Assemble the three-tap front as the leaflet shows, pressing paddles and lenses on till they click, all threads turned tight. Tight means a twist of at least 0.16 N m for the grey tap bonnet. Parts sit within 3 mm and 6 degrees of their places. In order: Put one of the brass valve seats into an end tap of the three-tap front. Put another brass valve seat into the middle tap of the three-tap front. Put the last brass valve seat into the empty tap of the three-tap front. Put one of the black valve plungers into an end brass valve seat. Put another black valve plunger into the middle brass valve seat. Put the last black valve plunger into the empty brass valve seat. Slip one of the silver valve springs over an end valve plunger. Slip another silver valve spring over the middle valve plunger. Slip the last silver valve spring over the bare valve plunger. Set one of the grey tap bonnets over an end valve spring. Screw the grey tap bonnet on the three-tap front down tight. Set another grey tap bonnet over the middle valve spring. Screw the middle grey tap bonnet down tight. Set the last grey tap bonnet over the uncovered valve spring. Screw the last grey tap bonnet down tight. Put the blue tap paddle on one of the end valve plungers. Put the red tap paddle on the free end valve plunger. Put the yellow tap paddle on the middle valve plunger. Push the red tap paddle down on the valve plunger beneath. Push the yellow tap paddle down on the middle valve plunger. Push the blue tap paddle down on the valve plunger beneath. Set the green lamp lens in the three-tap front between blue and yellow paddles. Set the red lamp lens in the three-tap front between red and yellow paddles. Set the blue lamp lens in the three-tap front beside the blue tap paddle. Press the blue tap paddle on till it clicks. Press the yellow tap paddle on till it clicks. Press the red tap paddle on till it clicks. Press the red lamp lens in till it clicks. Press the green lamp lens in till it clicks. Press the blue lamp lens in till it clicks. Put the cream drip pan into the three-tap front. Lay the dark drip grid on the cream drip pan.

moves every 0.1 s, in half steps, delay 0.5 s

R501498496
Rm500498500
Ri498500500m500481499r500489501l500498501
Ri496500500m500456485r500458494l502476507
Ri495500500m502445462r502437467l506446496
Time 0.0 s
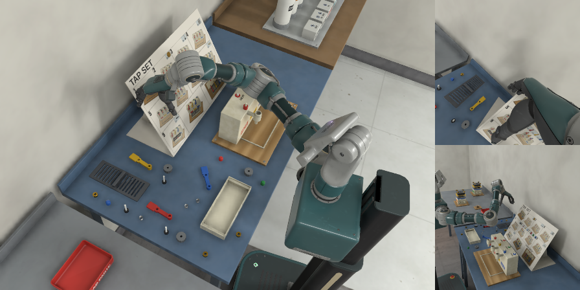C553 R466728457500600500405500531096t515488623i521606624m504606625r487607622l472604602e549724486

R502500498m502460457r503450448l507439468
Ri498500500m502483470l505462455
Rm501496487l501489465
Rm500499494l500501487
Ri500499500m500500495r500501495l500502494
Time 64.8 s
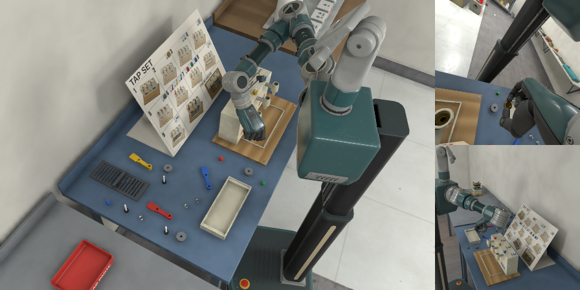C553 R550764465500600500561500421005t518532606i518560608m507544565r490542558l478541552e586690534

R540478593502504498500e574464474
R542482596500504498500e559466474
R542486596500504500500
R539492597502504500500
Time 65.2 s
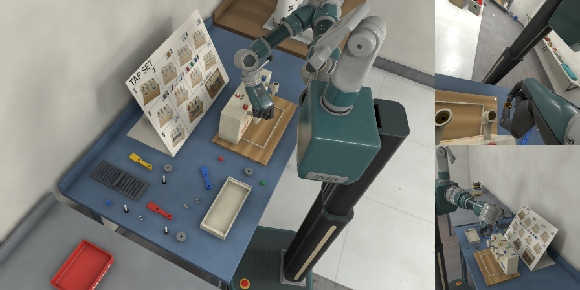C553 R558759486500600500558500419005t518532606i518560608m507544565r490542558l478541552e607677532

R540502595502504498500
R536518586
R530534568500502498500t501501499
R518540545
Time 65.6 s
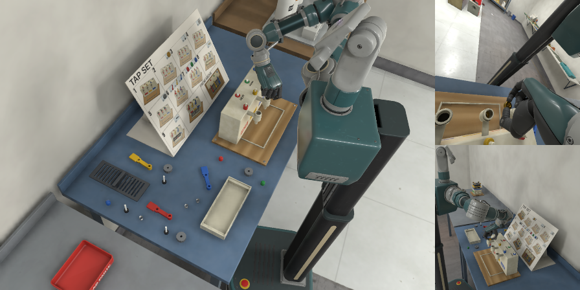C553 R566755504500600500556500417005t518532606i518560608m507544565r490542558l478541552e618672527

R508534520
R501522504502500500500
R500510498
hold
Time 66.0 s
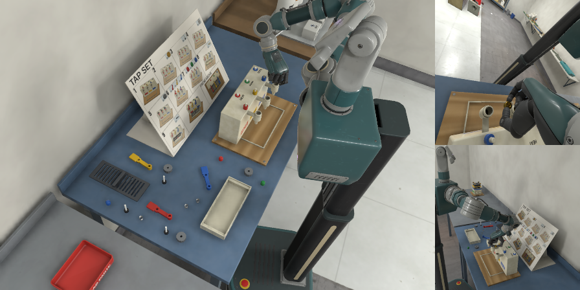C553 R575758525500600500554500416005t518532606i518560608m507544565r490542558l478541552e623668525

hold
hold
hold
R498498498
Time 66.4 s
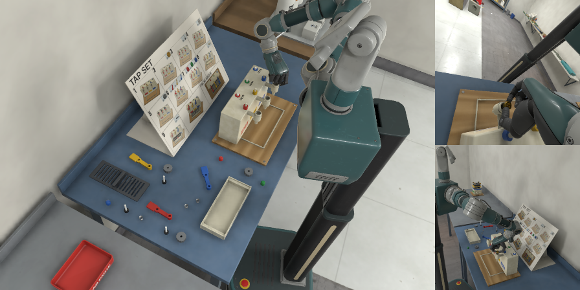C553 R576764528500600500554500416005t519532606i518560608m507544565r490542558l478541552e621669526

R497498495
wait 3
R501502496
R501506496
R501510496
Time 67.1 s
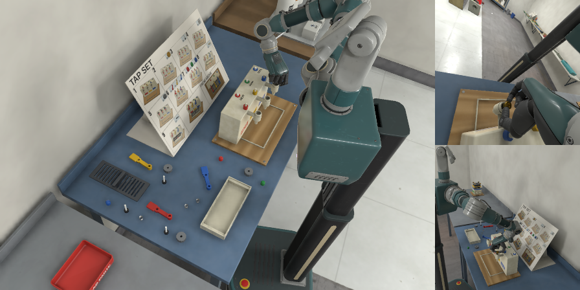C553 R576764528500600500554500416005t519532606i518560608m507544565r490542558l478541552e621669526

R500510498
R502506498t499501500i501494497
R502502498
hold
R501500496
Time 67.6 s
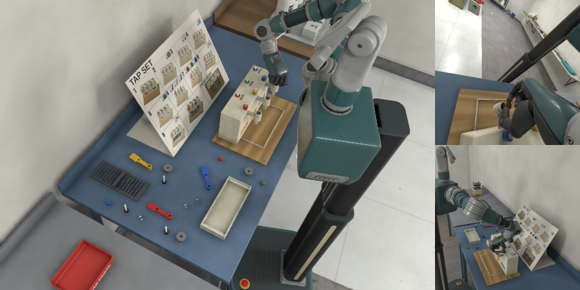C553 R576764527500600500554500416005t519532606i518560608m507544565r490542558l478541552e621669526

R499500496
R497500495
hold
R497500497
